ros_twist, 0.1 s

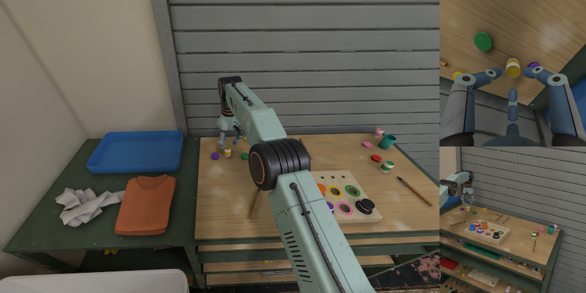R 651 144 91, -1 0 -100, 6 100 0, 45, tips 0 -30 146, 26 15 147, -27 16 146. Base. Camera 63 207 621, 73 -3 -69, -5 -100 0

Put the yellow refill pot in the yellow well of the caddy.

twist: {linear: {x: -0.001, y: 0.009, z: -0.002}, angular: {x: -0.03, y: -0.04, z: -0.01}}
gripper: {position: 0.045}
thumb: {thumb_x: 0.000, thumb_y: 0.000, thumb_z: 0.000}
index: {index_x: 0.000, index_y: 0.000, index_z: 0.000}
middle: {middle_x: 0.000, middle_y: 0.000, middle_z: 0.000}
cmd_vel: {linear: {x: 0.000, y: 0.000}, angular: {z: 0.00}}
